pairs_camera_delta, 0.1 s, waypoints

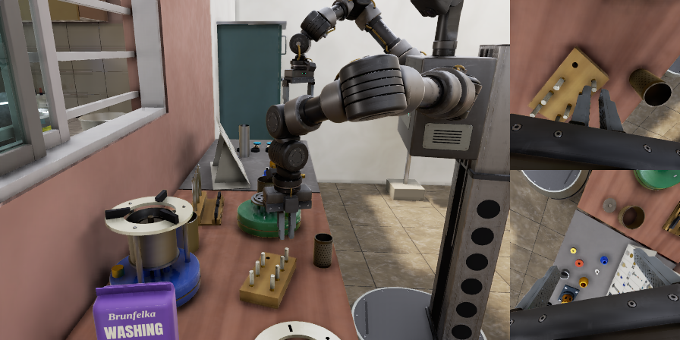R 163 -256 1378, 0 95 32, -80 19 -57, 110. L 78 159 915, 1 95 32, 98 -6 17, 14. Base. Camera 542, 0 -95 -31

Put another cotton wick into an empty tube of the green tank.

R: position x=-1 y=+0 z=+1 | L: position x=+0 y=+12 z=-4 rotation rx=-0.2 ry=+0.0 rz=+0.0 grip=+1
